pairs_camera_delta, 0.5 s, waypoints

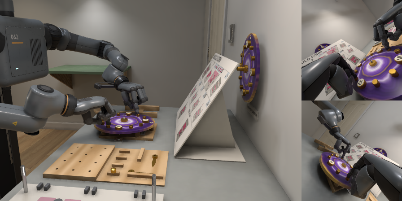R -141 73 804, 45 74 49, 70 -64 32, 0, tips 23 44 81, 24 50 125, 6 44 75, -13 40 67. L -49 38 935, 35 92 -16, -58 35 74, 0, tips 23 -44 81, 24 -47 124, 6 -44 75, -13 -40 67. Base. Camera 313, 0 -97 -25

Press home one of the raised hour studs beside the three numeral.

R: position x=+2 y=+11 z=+2 rotation rx=-0.4 ry=+0.0 rz=+1.0 thumb thumb_x=+0 thumb_y=+0 thumb_z=+0 index index_x=-1 index_y=-10 index_z=-4 middle middle_x=+0 middle_y=+0 middle_z=+0 ring ring_x=+0 ring_y=+0 ring_z=+0 | L: position x=+2 y=+3 z=+0 rotation rx=+0.4 ry=-0.1 rz=+0.6 thumb thumb_x=+1 thumb_y=+0 thumb_z=+0 index index_x=+0 index_y=+4 index_z=-1 middle middle_x=+0 middle_y=+0 middle_z=+0 ring ring_x=+0 ring_y=+0 ring_z=+0 | base forward=+0 left=+0 turn_left=+0.0
